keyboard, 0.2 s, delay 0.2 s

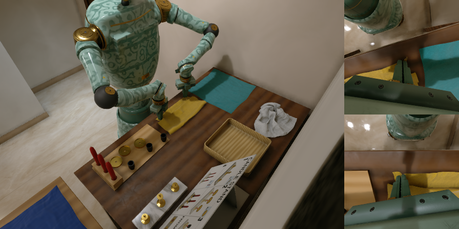R -87 884 834, 0 100 1, 49 -1 87, 1. L 61 884 1021, 1 100 0, 95 -1 31, 2. Base. Camera 897, -2 72 69, 100 2 0

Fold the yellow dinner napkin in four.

R> r26 s3 q1 z2 L> d4 r26 s5 q2 x1
